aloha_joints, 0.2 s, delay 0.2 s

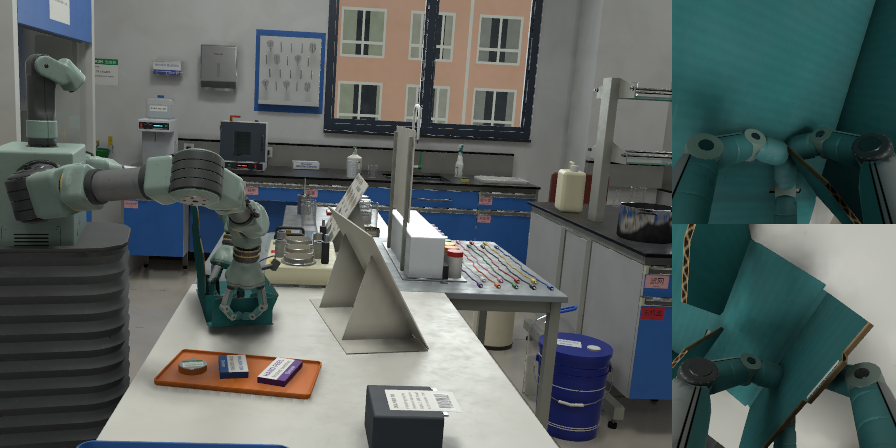R joints 105 36 -123 107 -98 65 -45, 470 -154 888, -1 15 -99, 3 -99 -15, 2, tips 0 -9 131, 4 6 131, -10 7 129. L joints 83 37 -100 99 -97 81 -97, 437 113 853, -26 -31 -91, -59 -70 40, 0, tips 0 12 134, 6 -2 130, -6 -2 130. Torso joints 357. Base. Camera 279 -1675 1389, 25 95 -17, 97 -25 5
[1.452, 0.645, -1.752, 1.721, -1.700, 1.413, -1.693, 0.00, 0.000, 0.012, 0.134, 0.006, -0.002, 0.130, -0.006, -0.002, 0.130, 1.830, 0.620, -2.149, 1.875, -1.713, 1.137, -0.780, 0.02, 0.000, -0.009, 0.131, 0.004, 0.006, 0.131, -0.010, 0.007, 0.129, 0.357, 0.000, 0.000, 0.000]

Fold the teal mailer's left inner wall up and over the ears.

[1.420, 0.638, -1.757, 1.699, -1.691, 1.398, -1.710, 0.04, 0.000, -0.005, 0.120, -0.012, 0.007, 0.114, 0.011, 0.006, 0.114, 1.947, 0.354, -2.190, 1.832, -1.735, 1.354, -0.670, 0.00, 0.000, 0.001, 0.125, -0.010, -0.006, 0.119, 0.001, -0.001, 0.121, 0.356, 0.000, 0.000, 0.000]
